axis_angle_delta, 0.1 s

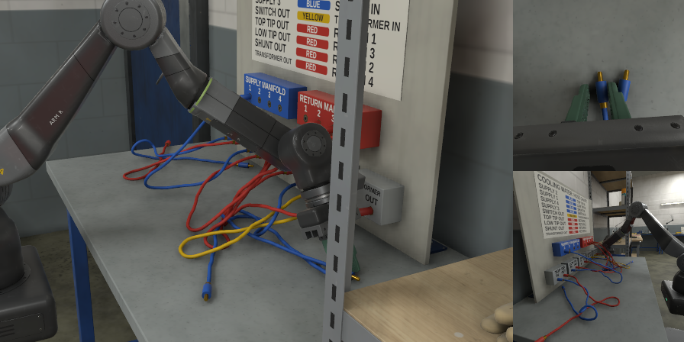R 624 -383 15, 15 -43 -89, -95 -32 -1, 25. Base. Camera 60 -1128 498, 44 84 -31, 89 -46 1

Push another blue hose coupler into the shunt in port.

position: 0.0 0.0 0.0; rotation: 0.06 0.10 0.99 0.5; gripper: 0.0
base: 0.0 0.0 0.0
